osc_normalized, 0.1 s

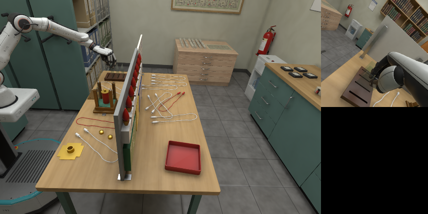R 645 514 115, 25 -3 -97, 97 3 25, 0, tips 20 56 176, 33 76 178, 8 75 178, -14 61 79, -31 59 73. Base. Camera 994 -990 753, 5 82 -57, 100 -2 6

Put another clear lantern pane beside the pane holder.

[-0.001, 0.001, -0.011, 0.003, 0.007, 0.000, 1.00, 0.000, 0.000, 0.000, 0.000, 0.000, 0.000, 0.000, 0.000, 0.000, 0.000, 0.000, 0.000, 0.000, 0.000, 0.000, 0.000, 0.000, 0.000]
